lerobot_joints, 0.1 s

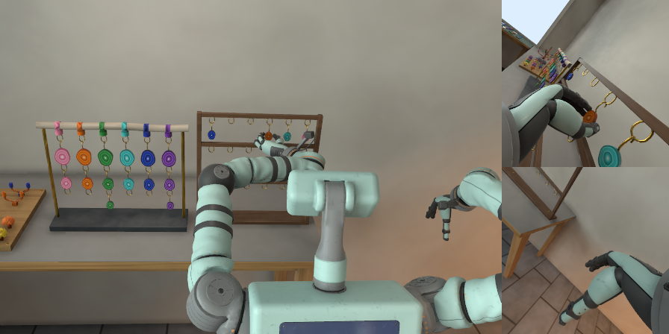R joints 80 147 -38 132 144 -68 43, 386 -359 1024, 0 0 -100, 100 0 0, 81, tips 13 -10 103, 18 89 104, 3 90 105. L joints 134 34 -93 79 80 -135 -122, 714 60 1125, 100 -1 0, -1 -100 0, 23, tips 13 -21 105, 17 -57 106, 3 -57 105. Torso joints 95. Base. Camera -585 250 1707, 88 -9 -47, -8 -100 6
{"right_j1.pos": 80.4, "right_j2.pos": 147.5, "right_j3.pos": -37.6, "right_j4.pos": 132.2, "right_j5.pos": 143.6, "right_j6.pos": -68.2, "right_j7.pos": 42.6, "right_grip.pos": 100, "right_thumb_x.pos": 12.6, "right_thumb_y.pos": -10.3, "right_thumb_z.pos": 103.3, "right_index_x.pos": 17.8, "right_index_y.pos": 89.0, "right_index_z.pos": 104.3, "right_middle_x.pos": 3.4, "right_middle_y.pos": 89.6, "right_middle_z.pos": 105.3, "left_j1.pos": 133.6, "left_j2.pos": 33.6, "left_j3.pos": -92.6, "left_j4.pos": 79.2, "left_j5.pos": 80.2, "left_j6.pos": -135.0, "left_j7.pos": -122.4, "left_grip.pos": 28, "left_thumb_x.pos": 12.5, "left_thumb_y.pos": -21.5, "left_thumb_z.pos": 104.5, "left_index_x.pos": 17.4, "left_index_y.pos": -56.6, "left_index_z.pos": 105.7, "left_middle_x.pos": 3.3, "left_middle_y.pos": -57.1, "left_middle_z.pos": 105.2, "t1.pos": 95.1, "forward.pos": 0.0, "left.pos": 0.0, "turn_left.pos": 0.0}

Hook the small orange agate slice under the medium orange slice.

{"right_j1.pos": 80.4, "right_j2.pos": 147.5, "right_j3.pos": -37.6, "right_j4.pos": 132.2, "right_j5.pos": 143.6, "right_j6.pos": -68.2, "right_j7.pos": 42.6, "right_grip.pos": 100, "right_thumb_x.pos": 12.6, "right_thumb_y.pos": -10.3, "right_thumb_z.pos": 103.3, "right_index_x.pos": 17.8, "right_index_y.pos": 89.0, "right_index_z.pos": 104.3, "right_middle_x.pos": 3.4, "right_middle_y.pos": 89.6, "right_middle_z.pos": 105.3, "left_j1.pos": 133.7, "left_j2.pos": 33.6, "left_j3.pos": -92.6, "left_j4.pos": 79.2, "left_j5.pos": 80.3, "left_j6.pos": -134.9, "left_j7.pos": -122.5, "left_grip.pos": 18, "left_thumb_x.pos": 12.5, "left_thumb_y.pos": -24.8, "left_thumb_z.pos": 104.5, "left_index_x.pos": 17.4, "left_index_y.pos": -50.6, "left_index_z.pos": 105.7, "left_middle_x.pos": 3.3, "left_middle_y.pos": -52.1, "left_middle_z.pos": 105.2, "t1.pos": 95.1, "forward.pos": 0.0, "left.pos": 0.0, "turn_left.pos": 0.0}
